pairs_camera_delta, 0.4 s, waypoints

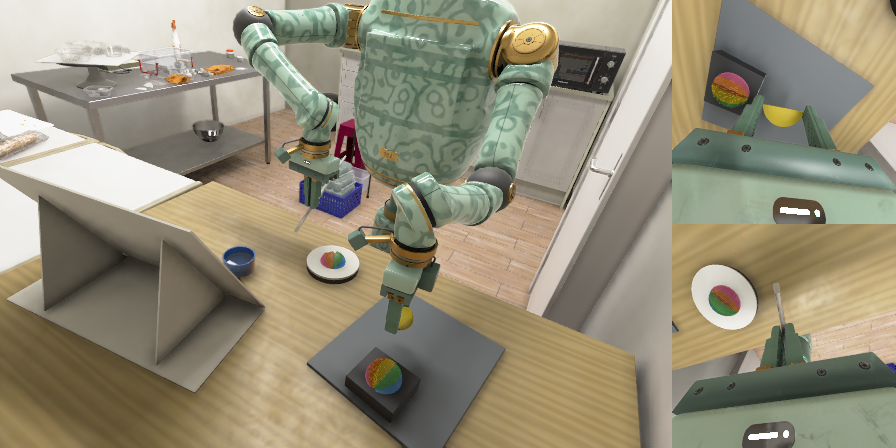R -57 -52 895, -9 85 52, -79 -37 48, 6. L 105 150 639, -7 84 53, 44 -45 77, 56. Base. Camera 554, 7 -84 -54

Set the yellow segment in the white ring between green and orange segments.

R: position x=-78 y=-38 z=+52 rotation rx=-3.1 ry=+26.8 rz=+18.8 grip=-6 | L: position x=-74 y=-38 z=+69 rotation rx=+1.8 ry=-18.9 rz=-11.8 grip=-1
